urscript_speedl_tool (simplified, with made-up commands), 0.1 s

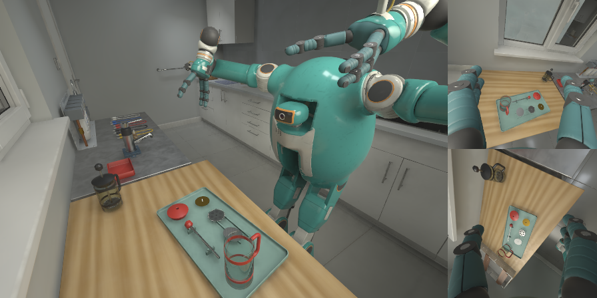R -127 183 803, -32 89 -31, 45 44 78, 126, tips 0 -75 146, 12 74 147, -12 74 147. L 160 29 389, -92 32 -21, -29 -20 94, 126, tips 0 75 145, 12 -74 147, -12 -74 147. Base. Camera 546, -2 45 89, 100 4 0

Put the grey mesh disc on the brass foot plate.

right: speedl(in_tool([0.006, -0.001, 0.002, 0.00, 0.00, 0.00]), a=5)
right: rq_move(0)
right: set_thumb([0.000, 0.000, 0.000])
right: set_index([0.000, 0.000, 0.000])
right: set_middle([0.000, 0.000, 0.000])
left: speedl(in_tool([0.000, 0.000, 0.000, 0.00, 0.00, 0.00]), a=5)
left: rq_move(0)
left: set_thumb([0.000, 0.000, 0.000])
left: set_index([0.000, 0.000, 0.000])
left: set_middle([0.000, 0.000, 0.000])
set_base([0.039, 0.069, -0.03])
